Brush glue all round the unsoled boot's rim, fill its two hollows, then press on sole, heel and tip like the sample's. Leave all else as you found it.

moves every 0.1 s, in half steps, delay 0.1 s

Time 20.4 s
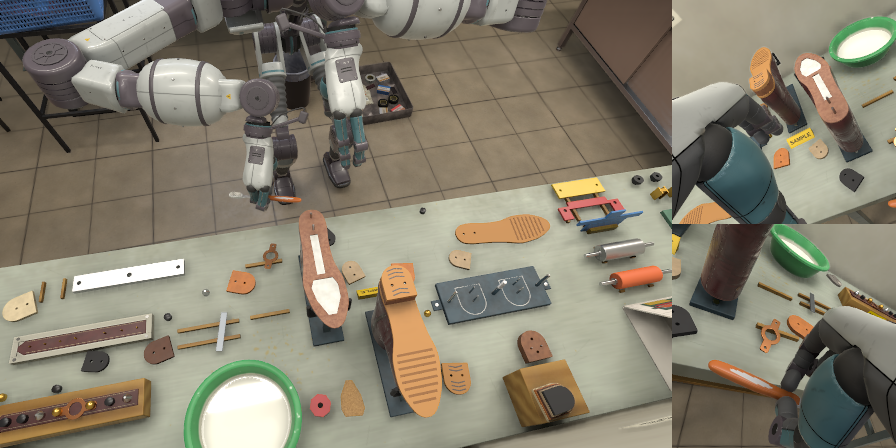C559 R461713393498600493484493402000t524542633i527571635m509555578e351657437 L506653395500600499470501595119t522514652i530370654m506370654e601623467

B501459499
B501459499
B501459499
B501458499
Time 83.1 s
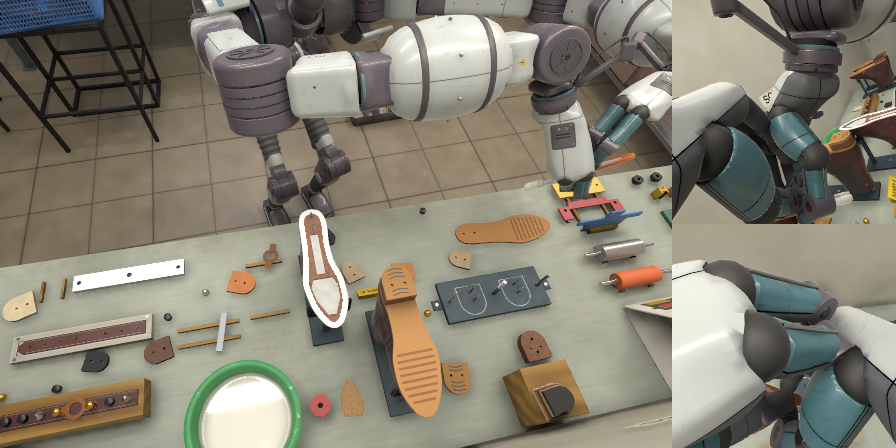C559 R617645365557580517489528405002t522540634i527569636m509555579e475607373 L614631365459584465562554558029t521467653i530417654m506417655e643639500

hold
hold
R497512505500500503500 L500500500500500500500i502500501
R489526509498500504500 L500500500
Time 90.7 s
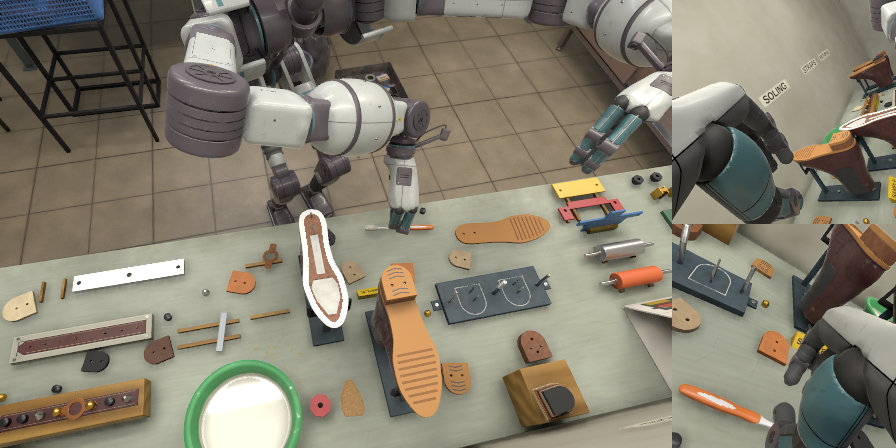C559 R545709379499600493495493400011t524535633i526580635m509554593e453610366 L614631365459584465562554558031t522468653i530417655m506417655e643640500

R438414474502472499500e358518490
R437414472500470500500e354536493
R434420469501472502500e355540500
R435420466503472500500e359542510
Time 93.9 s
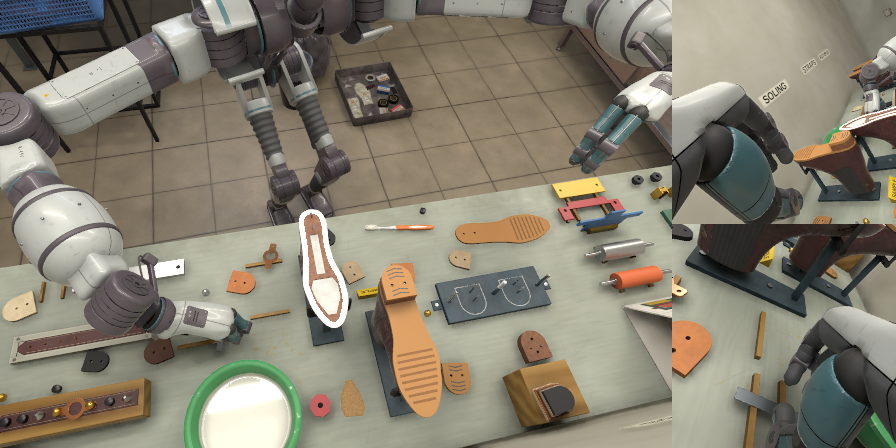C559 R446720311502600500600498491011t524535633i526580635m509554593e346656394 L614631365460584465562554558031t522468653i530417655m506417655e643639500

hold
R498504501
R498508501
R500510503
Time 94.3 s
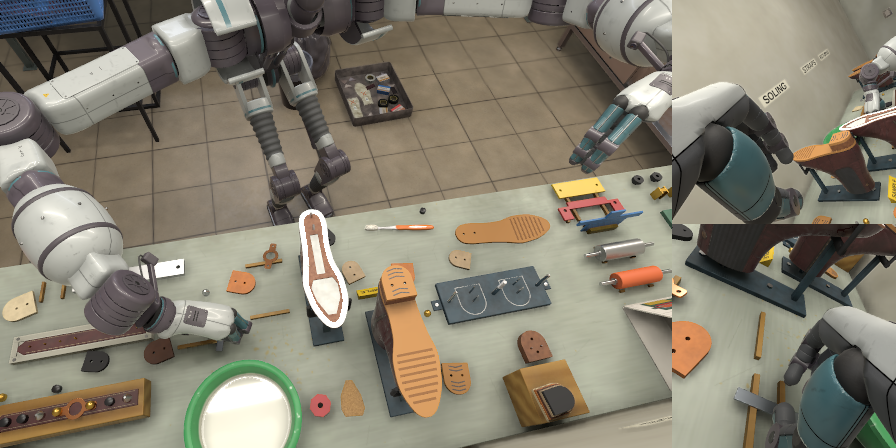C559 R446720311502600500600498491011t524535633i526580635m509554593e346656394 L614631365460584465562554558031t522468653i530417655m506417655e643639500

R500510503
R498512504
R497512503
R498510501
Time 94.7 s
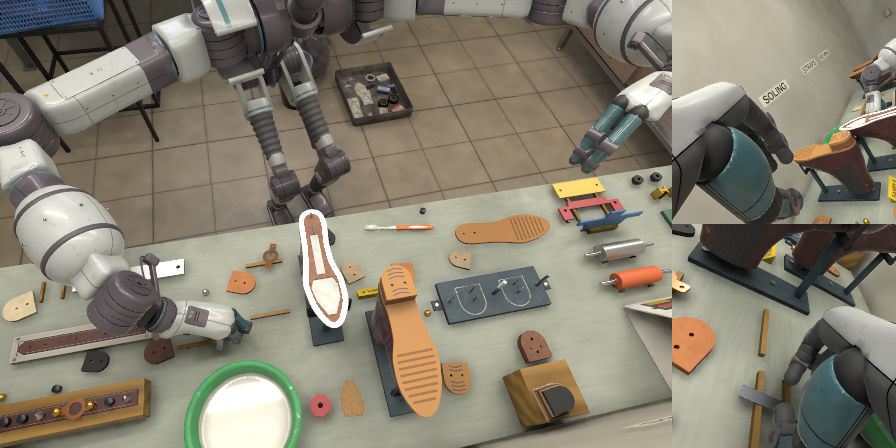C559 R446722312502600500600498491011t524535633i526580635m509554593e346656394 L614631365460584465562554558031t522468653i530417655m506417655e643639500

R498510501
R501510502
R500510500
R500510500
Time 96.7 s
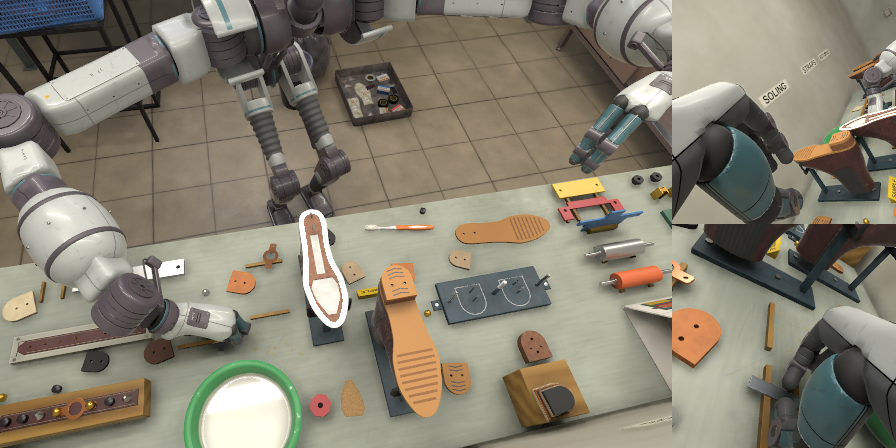C559 R446725312502600500600498491002t525541633i527573635m509554593e345657394 L614631365460584465562554558031t522468653i530417655m506417655e643639500

Rt500504500i501496500
Rt500500499i500499499
Rt501502498i501498498m500500498
Ri500498498m500499496
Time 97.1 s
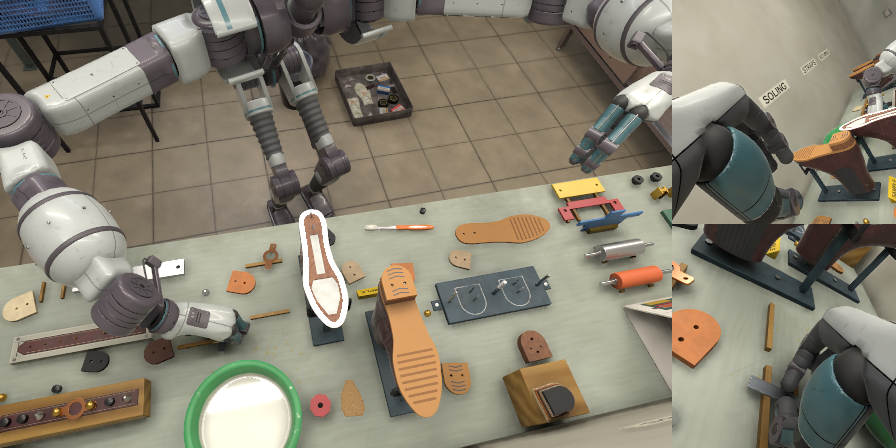C559 R446725312502600500600498491000t524543633i527571636m509554593e345657394 L614631365460584465562554558031t522468653i530417655m506417655e643639500

R500502500t500503499i500497499
Rm500500496
Rm500500496
hold
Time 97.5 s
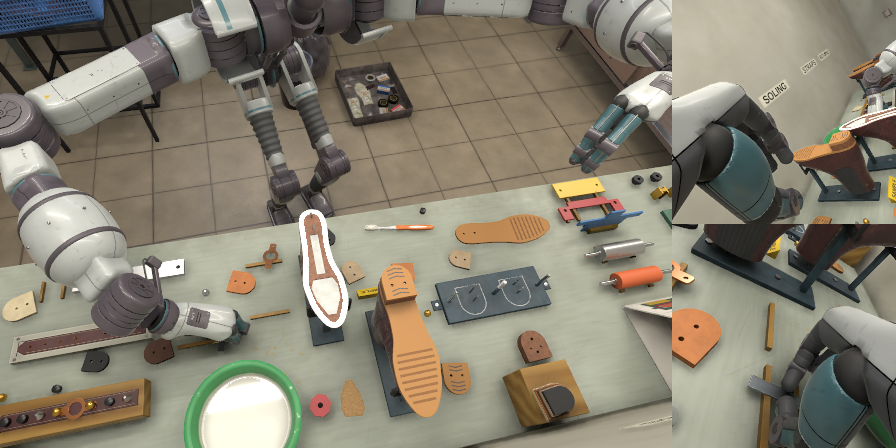C559 R446725312502600500600498491000t524543632i527571635m509553589e345657394 L614631365460584465562554558031t522468653i530417655m506417655e643639500

Rm500501497
hold
hold
R500500500
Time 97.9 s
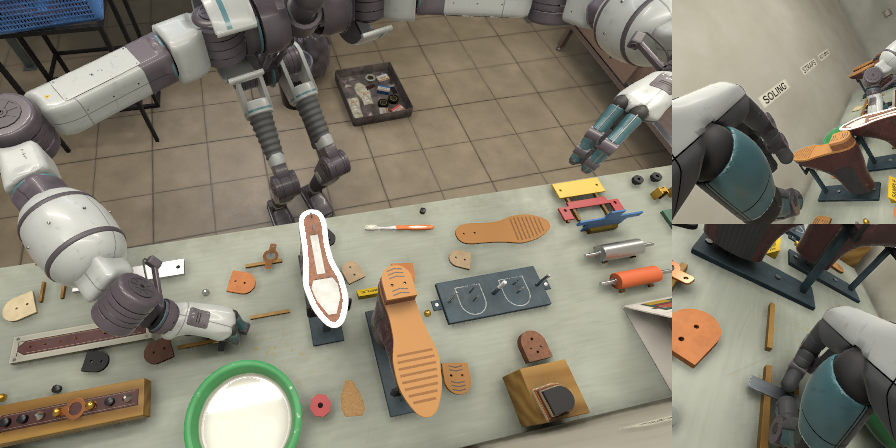C559 R446725312502600500600498491000t524543632i527571635m509555584e345657394 L614631365460584465562554558031t522468653i530417655m506417655e643639500

R500496500
R500492500
R500486500
R500480500
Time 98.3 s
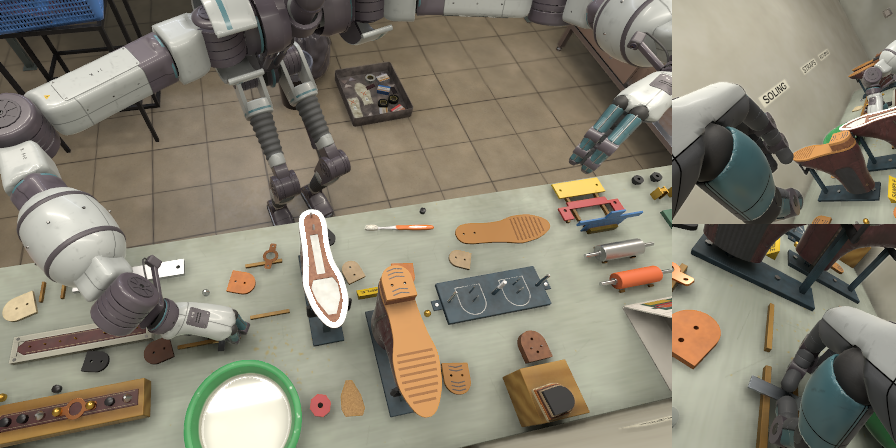C559 R446725312502600500600498491000t524543633i527571635m509555584e345657394 L614631365460584465562554558031t522468653i530417655m506417655e643640500

R500474500
R500476500
R500482500
hold
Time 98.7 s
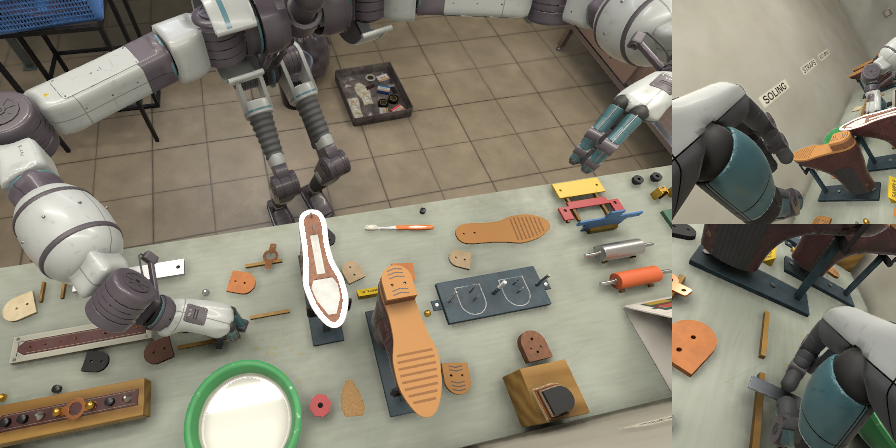C559 R446720312502600500600498491000t524543633i527571635m509555584e345656395 L614631365460584465562554558031t522468653i530417655m506417655e643639500

hold
hold
R505488503500498500500
R509474508
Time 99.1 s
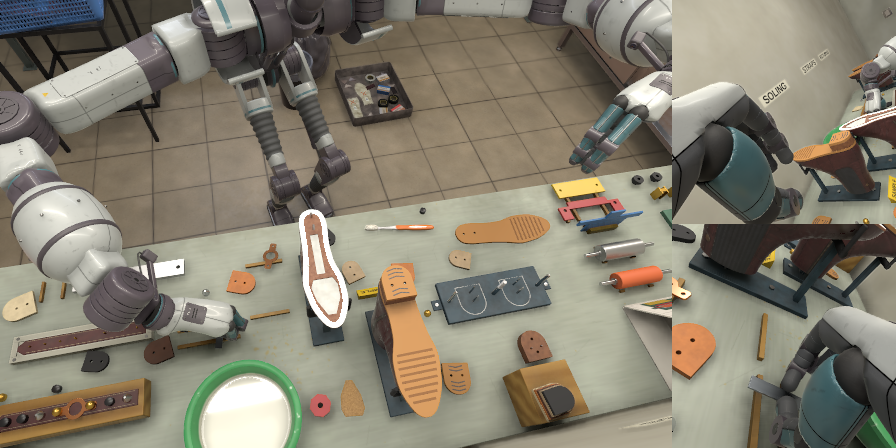C559 R446719312502600500600498491000t524543633i527571635m509555584e345656395 L614631365460584465562554558031t522468653i530417655m506417655e643639500

R519454516498496501500
R528440524498494501500
R540424532500494500500
R547414539501494502500
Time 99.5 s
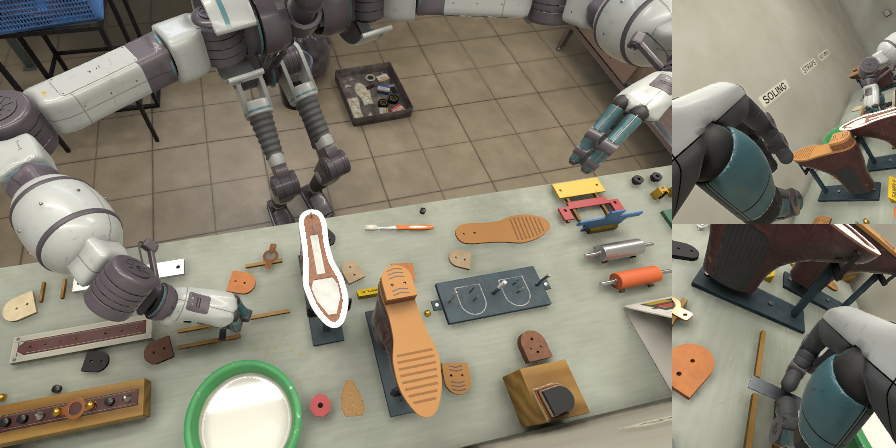C559 R448712315502600499600498493000t524543633i527571635m509555584e345655394 L614631365460584465562554558031t522468653i530417655m506417655e643639500

R551410538501492502500e514478486 Le502500499
R552410537500492500500e517474480
R558414534500492500500e523474475
R564422535500492500500
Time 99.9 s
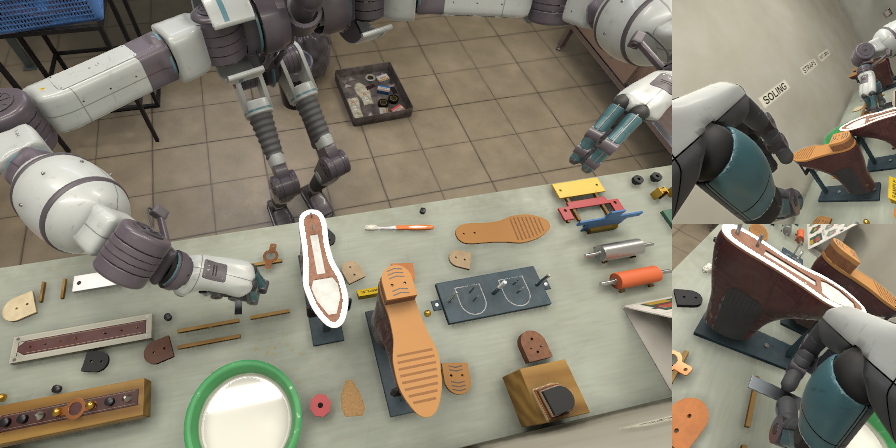C559 R458694323501600499600499498000t524543633i527571635m509555584e348651392 L614630365459584465562554557031t522468653i530417655m506417655e643640500

R575432533500494500500
R584446534501494502500
R591466536500494500500t502503499i501497498e552478459
R594484536500494500500e553476460
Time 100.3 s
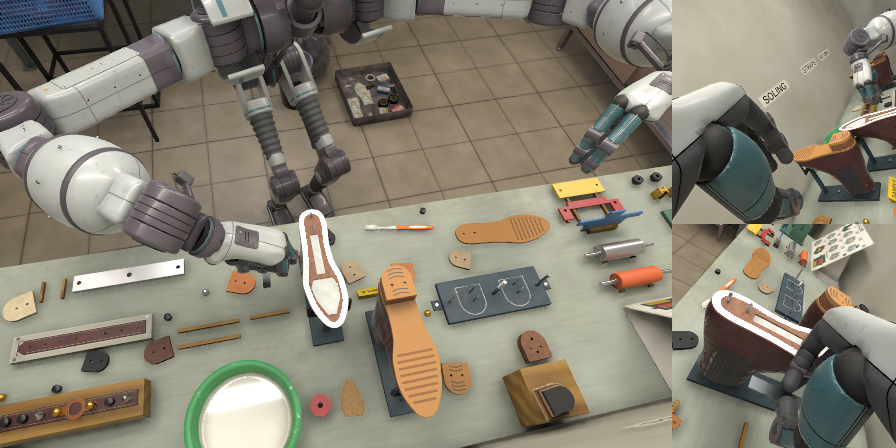C559 R475676331500600498600500504000t524543633i527571635m509555584e356646384 L614630365460584465562554558031t522468653i530417655m506417655e643640500

R584498534500494500500e545484467
R569506528e538490473
R548514519500498500500
R529512512t500505498i500496499m500500498
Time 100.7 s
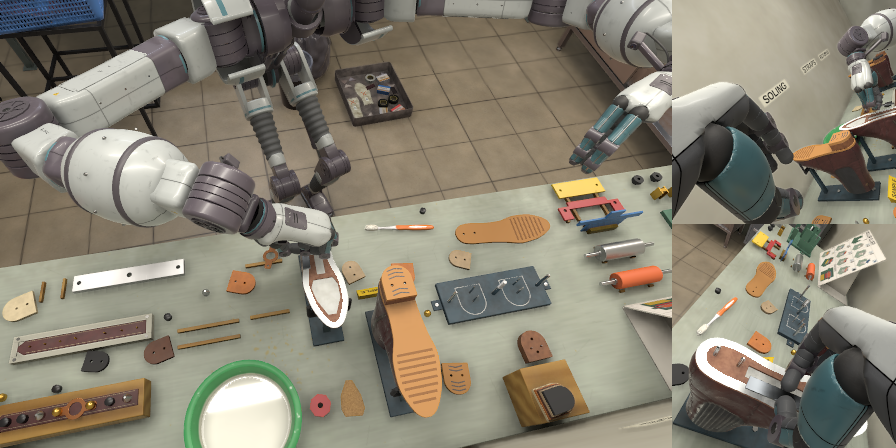C559 R493675338500600498600500507000t525543633i528570634m509555584e367642377 L614631365460584465562554558030t522468653i530417655m506417655e643640500

R512510505m500500497
Rt500506498
Ri501495498m500501497
hold
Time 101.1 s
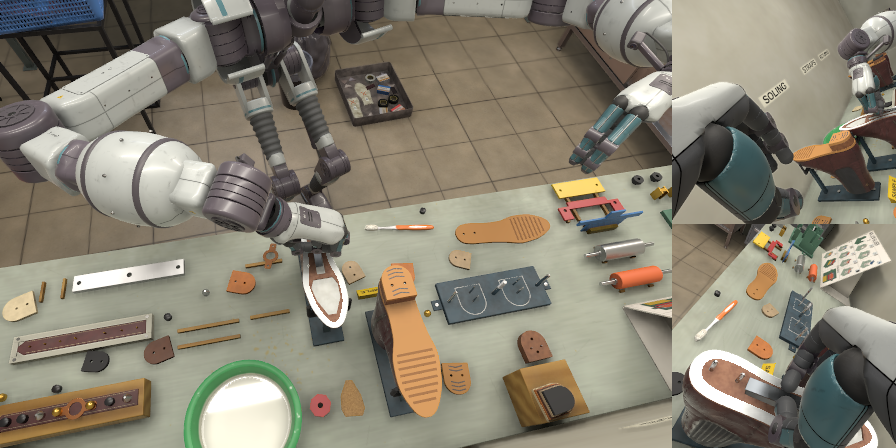C559 R497677340500600498600500508000t525543633i527570635m509555581e369642375 L614631365460584465562554558030t522468653i530417655m506417655e643640500

hold
R502502499507498502500
R502504496514496504500
R503506495516496507500
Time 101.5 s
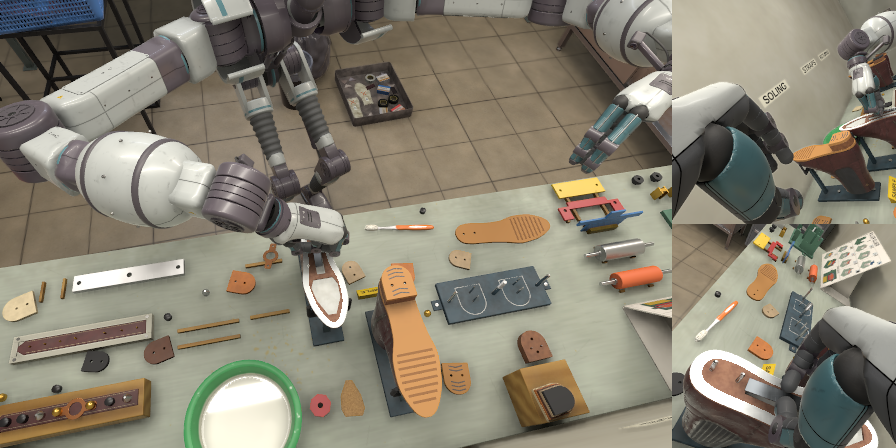C559 R497677340500600498600500508000t524543634i527569635m509556579e370642375 L614631365460584465562554558030t522468653i530417655m506417655e643640500

R503506495516496507500
R502504496515496505500
R502504496512496505500
R502506499508498503500t501507497m500500499
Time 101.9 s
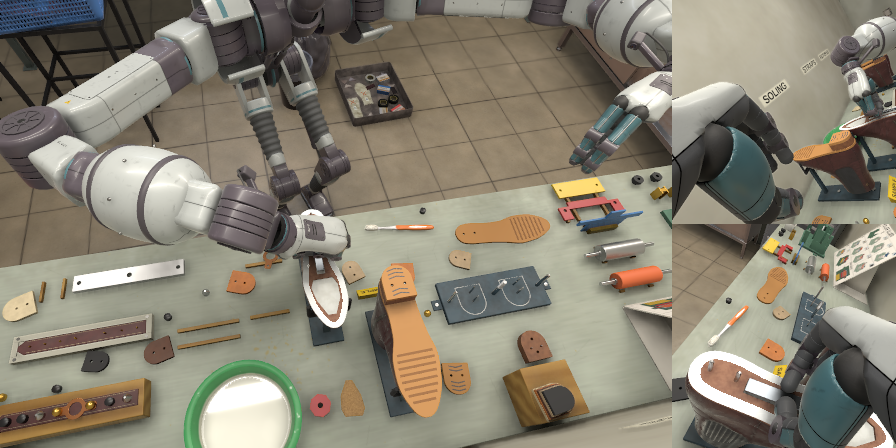C559 R498678339495599512599504512000t524543634i527569635m509556579e375643372 L614631365460584465562554558030t522468653i530417655m506417655e643640500

R500510500
R499510498
R500510500
R500500500
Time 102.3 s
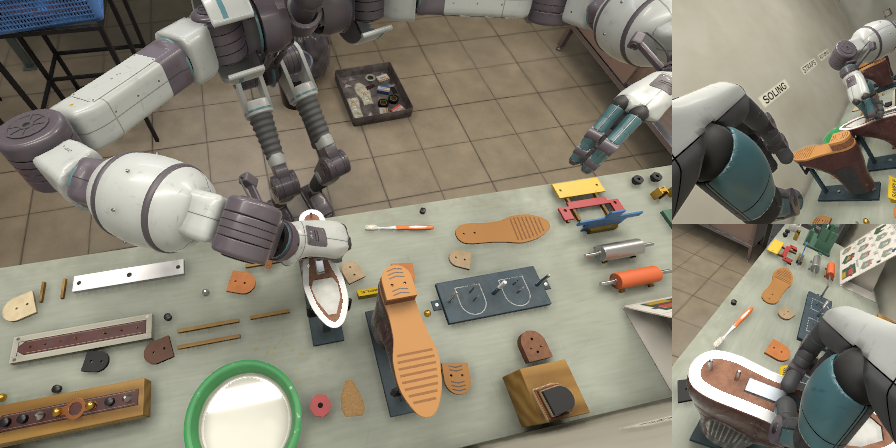C559 R498679339493599515599505513000t525543634i527569635m509556579e376643371 L614631365460584465562554558030t522468653i530417655m506417655e643640500

hold
hold
hold
hold
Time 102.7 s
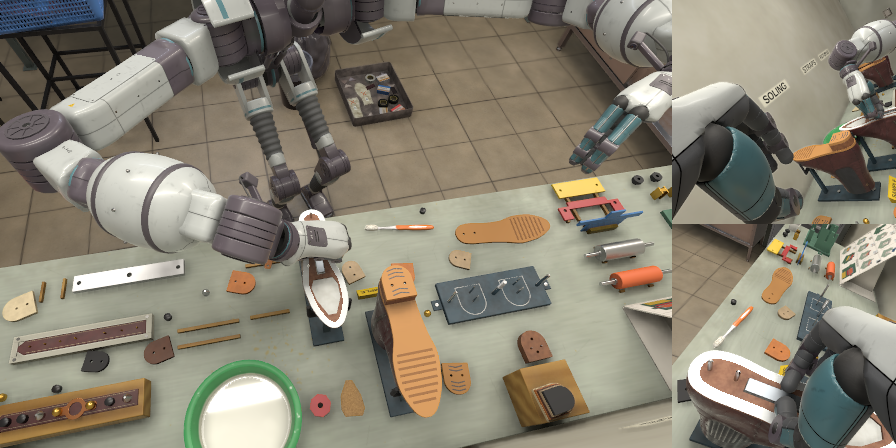C559 R498679339493599515599505513000t525543634i527570635m509556578e376643371 L614631365460584465562554558030t522468653i530417655m506417655e643640500

hold
Rt501504498i500498500
Rt500501500i500499500
Rt500499500i500501500
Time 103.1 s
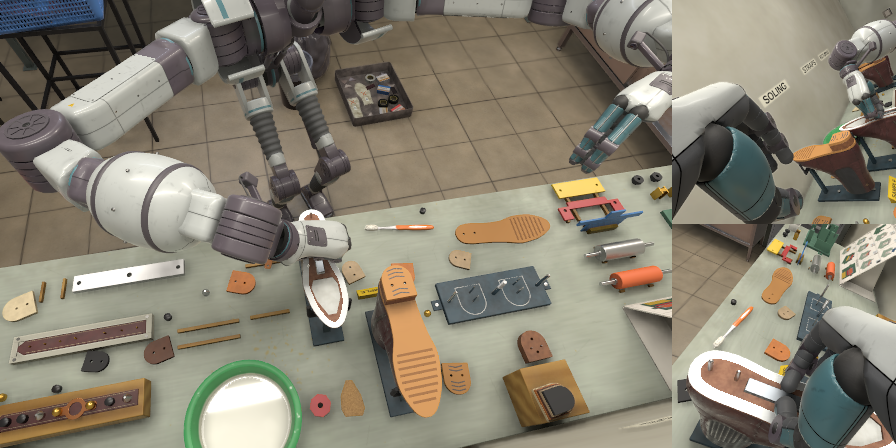C559 R498679339493599515599505513000t525543634i527570635m509556578e376643371 L614631365460584465562554558030t522468653i530417655m506417655e643640500

hold
Rt500498500i500502500
Rt500498500i500502500
Rt500495500i499504500
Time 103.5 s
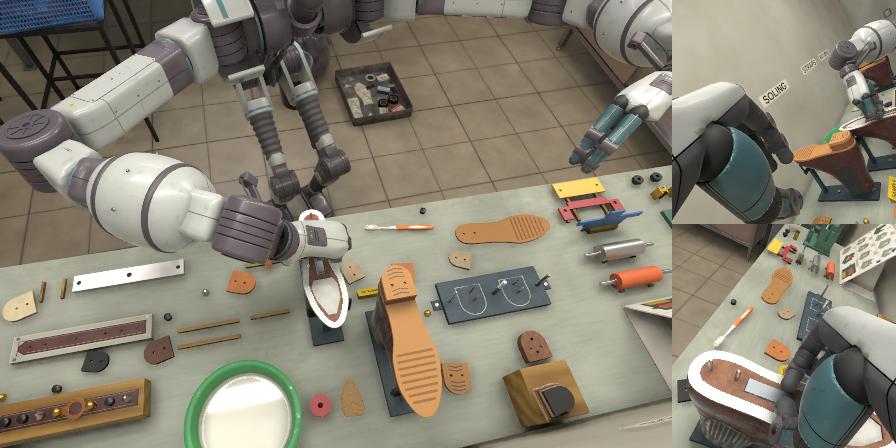C559 R498679339493599515599505513001t524542634i527571635m509556578e376643371 L614631365460584465562554558030t522468653i530417655m506417655e643640500

Rt500491501i499508500m500499506
Rt500491500m500498509
Rt500494499m500498509
Rt500498499m500500507
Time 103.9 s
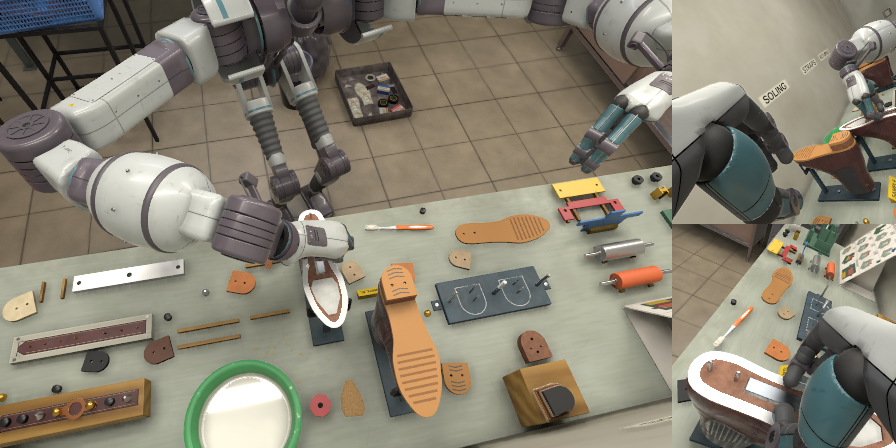C559 R498679339493599515599505513012t524534634i526578635m509554584e376643371 L614631365460584465562554558030t522468653i530417655m506417655e643640500

Rt500503499m500501505
Rt500504500i500501500m500501504
hold
Rt500502500
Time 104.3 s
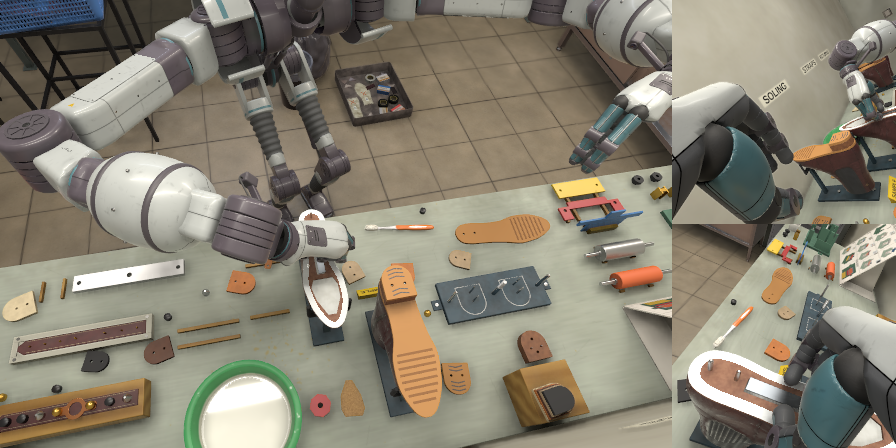C559 R498679339493599515599505513012t524534633i526580635m509554592e376643371 L614631365460584465562554558030t522468653i530417655m506417655e643640500

hold
R500496500
R500490500
R500480500
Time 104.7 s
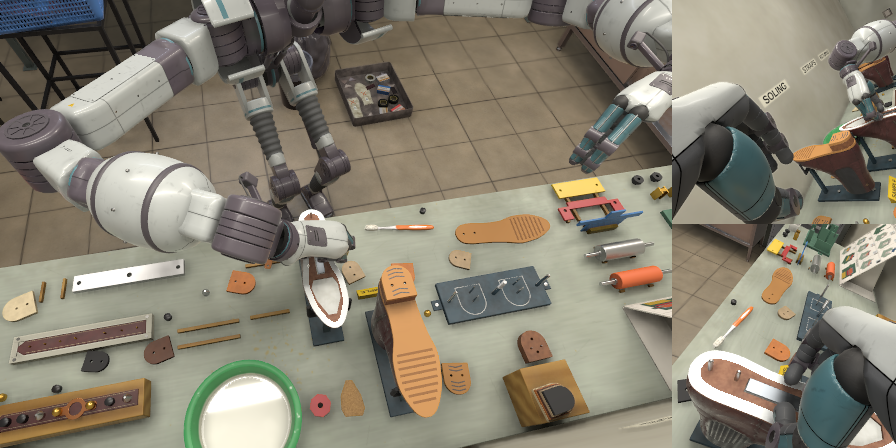C559 R498679339493599515599505513011t524536633i526580635m509555593e376643371 L614631365460584465562554558030t522468653i530417655m506417655e643640500

R500468500
R500462500
R500468500
R500480500
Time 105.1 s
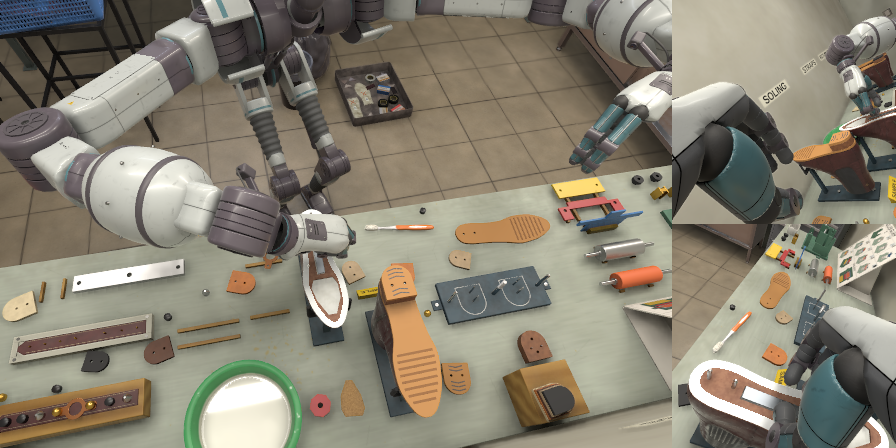C559 R497673339493599515599505513011t524536633i526580635m509555593e377642370 L614631365460584465562554558030t522468653i530417655m506417655e643640500

hold
hold
hold
Rt500502500i500498500
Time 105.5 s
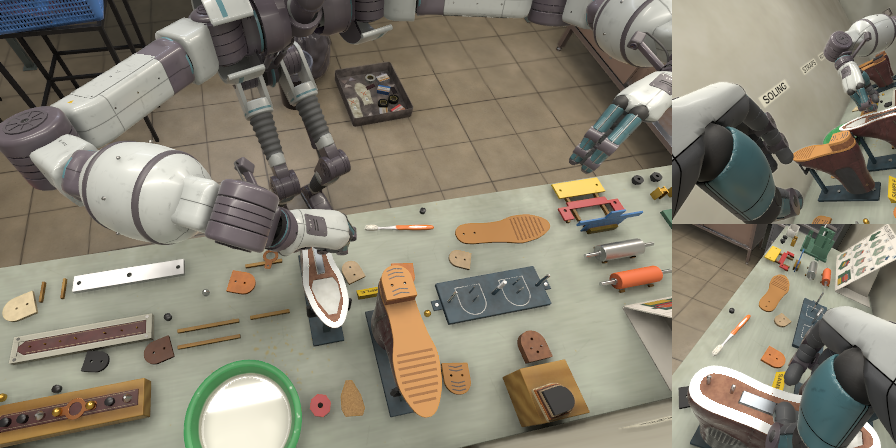C559 R497671339493599515599505513011t524536633i526580635m509555593e377641370 L614631365460584465562554558030t522468653i530417655m506417655e643640500

R501506502t500504500i500495500
R503510500
R502512499t500503500
R500510500t500499500
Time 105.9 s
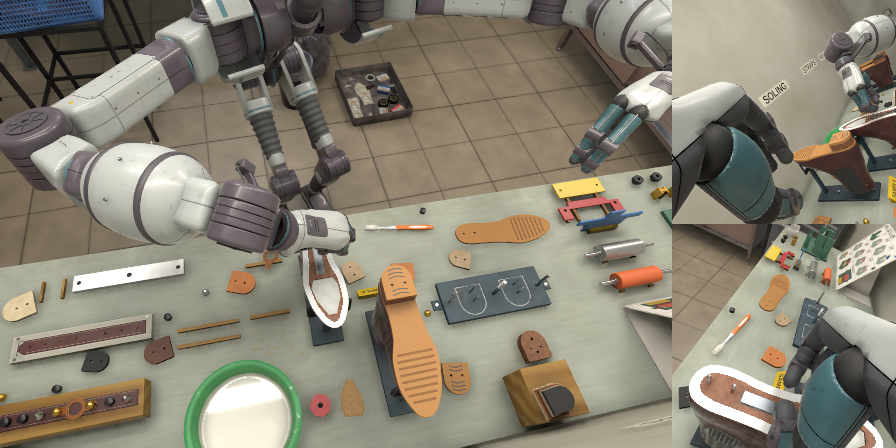C559 R498672339493599515599505513006t524539633i526576635m509555593e377641370 L614631365460584465562554558030t522468653i530417655m506417655e643640500

R500510500t500501499i500498499m500500498
R500510500t499500500i500499500m499500500e497498500
R500512500t500501500e497498500
R500512500t500503499i500498499m500500499
